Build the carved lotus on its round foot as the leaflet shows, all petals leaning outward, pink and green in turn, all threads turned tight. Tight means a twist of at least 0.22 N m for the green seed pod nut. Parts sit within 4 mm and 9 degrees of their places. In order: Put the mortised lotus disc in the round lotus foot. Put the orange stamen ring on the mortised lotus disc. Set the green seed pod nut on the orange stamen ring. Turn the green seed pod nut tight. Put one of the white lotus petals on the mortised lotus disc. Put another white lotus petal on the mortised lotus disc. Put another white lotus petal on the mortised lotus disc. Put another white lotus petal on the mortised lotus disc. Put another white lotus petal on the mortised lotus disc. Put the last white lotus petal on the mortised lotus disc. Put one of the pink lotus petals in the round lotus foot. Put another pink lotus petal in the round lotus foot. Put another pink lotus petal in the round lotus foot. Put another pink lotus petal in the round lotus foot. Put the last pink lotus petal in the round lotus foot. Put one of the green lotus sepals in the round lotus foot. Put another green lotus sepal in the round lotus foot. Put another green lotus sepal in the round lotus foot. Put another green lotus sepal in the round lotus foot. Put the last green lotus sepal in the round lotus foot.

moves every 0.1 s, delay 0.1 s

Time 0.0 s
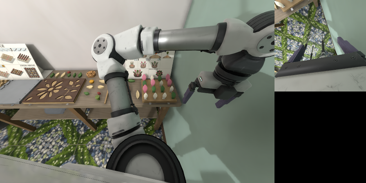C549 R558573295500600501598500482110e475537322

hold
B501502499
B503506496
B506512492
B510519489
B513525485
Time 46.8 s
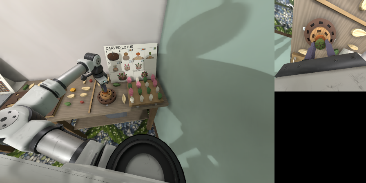C549 R439623359499600500451499587033e415565272

R501499501500560500500
R502499501500560500500
R502499501499561500500
R502499500499561500500
R501499500499561500500
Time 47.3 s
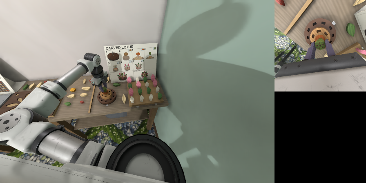C549 R439623359499600500545500589033e415567272

R501499500499561500500
R501499500499561500500
R502499500500556500510
R501499500500536500500
R501499500500515500500
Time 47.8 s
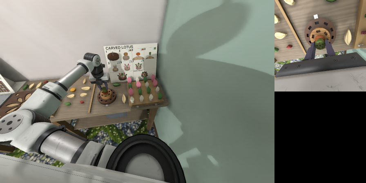C549 R439623359499600500600501504033e415569272

hold
hold
hold
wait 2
R500500500500475500500e500503501
R500500500500451500500
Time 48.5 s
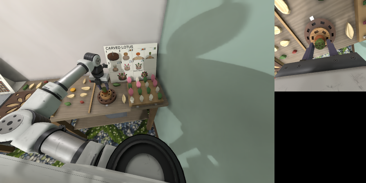C549 R439623359500600500600500491043e414569272

R500501500500440500500
R500500500500440500500
R500500500501440500500
R500500500501440500500
R500500500500439500500
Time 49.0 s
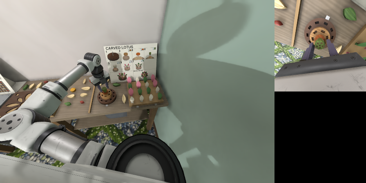C549 R439623359499600500563500578043e415568272

R500500500500439499500
R500500500501440500500
R500500500501440500500
R500500500500440500500
R500501500500439499500e500498499
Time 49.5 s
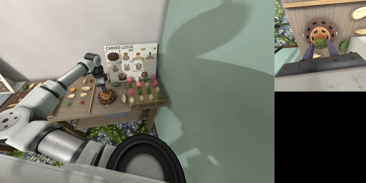C549 R439623359499600500451499587043e415565272

R500500500501439500500
R500500500501440500500
R500500500500440500500
R500500500500439500500
R500500500500439500500
